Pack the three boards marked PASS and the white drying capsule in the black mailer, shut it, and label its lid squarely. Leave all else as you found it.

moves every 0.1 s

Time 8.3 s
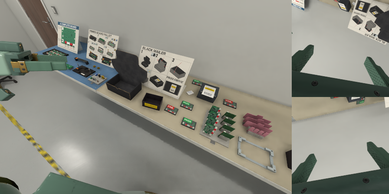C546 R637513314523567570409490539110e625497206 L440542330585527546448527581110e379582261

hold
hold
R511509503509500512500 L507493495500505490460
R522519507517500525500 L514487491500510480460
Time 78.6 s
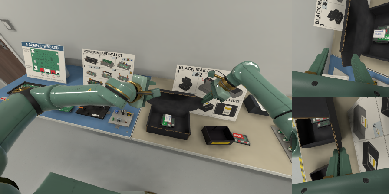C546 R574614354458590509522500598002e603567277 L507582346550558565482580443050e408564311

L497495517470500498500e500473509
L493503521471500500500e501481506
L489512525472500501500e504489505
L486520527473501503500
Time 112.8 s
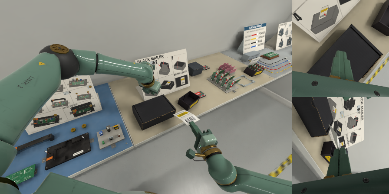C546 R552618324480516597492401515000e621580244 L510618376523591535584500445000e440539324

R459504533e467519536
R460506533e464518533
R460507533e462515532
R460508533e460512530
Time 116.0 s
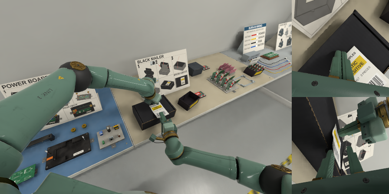C546 R520632344480517596492402516031e592595262 L512637374523591535584500445000e446550323

R506488469500500500518e517500485 L504486493
R506486466e518499484 L508489481
R506486468e515500484 L512496473
R504491481e509501490 L509503481
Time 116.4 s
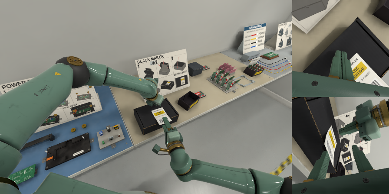C546 R522626330480518596492402516049e599595255 L515634367523591536584500445000e446547323

Re502501497 L504508493
L500511500
L499508500
L501496496
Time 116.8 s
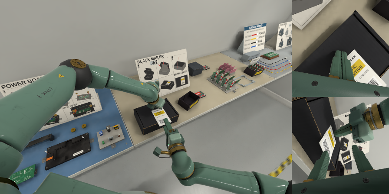C546 R523626328480517596492402516049e600595253 L516637365523591535584500445000e447549323

L503486492
L509489482
L512497474
R500500499 L509503481
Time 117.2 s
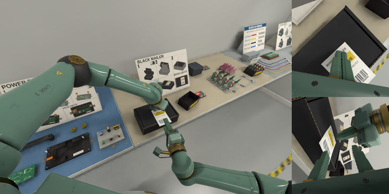C546 R523626328480517596492402516049e600595254 L519633360523591536584500445000e447546323

L504508493
L501510499
L500509500
L499505499
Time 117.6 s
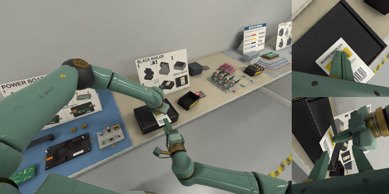C546 R523626328480517596492402516049e600595253 L521637357523591536584500445000e449548323

L499502499
hold
hold
R503515498501505500484
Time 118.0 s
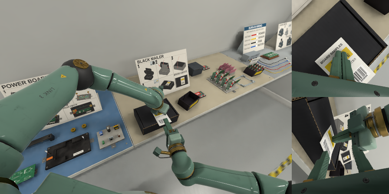C546 R523626328480517596492402516049e600595254 L521637357523590536584500445000e449549323

R506529496501509500500
R504527498500506500500
R501517502e491504501
R499508502e496500503
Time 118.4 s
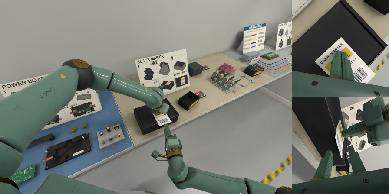C546 R524636328488516598493401516033e594600251 L521637357523590536584500445000e449549323

Re498500501
hold
hold
R498500504
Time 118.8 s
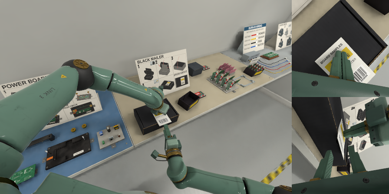C546 R524637328488516598493401516033e594600251 L521637357523590536584500445000e449549323

R497500509500501500500
R496499511
R496499511
R496499511
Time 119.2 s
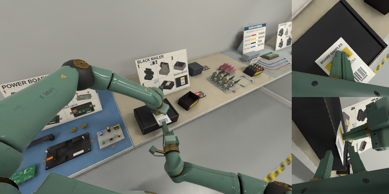C546 R522637333489516598493401516033e591600253 L521637357523590536584500445000e449549323

R497499510
R498499505
R499499501
hold
R500500500500500500466
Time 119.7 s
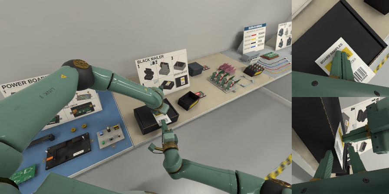C546 R521636335489516598493401516033e590600255 L521637357523590536584500445000e449549323

hold
hold
hold
L500495500
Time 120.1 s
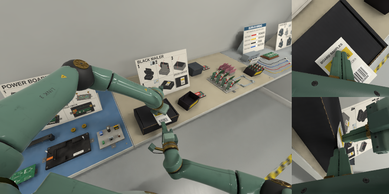C546 R521637335489517598493401516000e590600255 L521638357523590536584500445000e449549323

L500483500
L500479500e497482502
L500488499
hold
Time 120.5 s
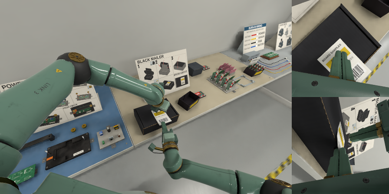C546 R521636335489516598493401516000e590600255 L521631357523591536584500445000e448544323

hold
hold
hold
L480500499500501500500
